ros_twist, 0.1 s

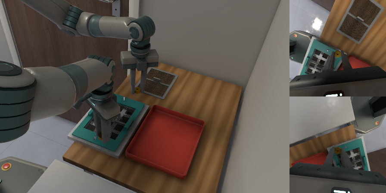R 514 117 836, 0 0 -100, -82 57 0, 25. L 551 373 835, -1 0 -100, 87 49 -1, 25. Base. Camera 761 -406 1515, -17 73 -66, 96 28 6

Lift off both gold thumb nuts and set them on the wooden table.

right_twist: {linear: {x: 0.158, y: -0.082, z: -0.003}, angular: {x: 0.00, y: -0.05, z: -0.67}}
right_gripper: {position: 0.017}
left_twist: {linear: {x: 0.206, y: 0.060, z: -0.004}, angular: {x: 0.06, y: 0.06, z: 0.36}}
left_gripper: {position: 0.017}
cmd_vel: {linear: {x: 0.000, y: 0.000}, angular: {z: 0.00}}
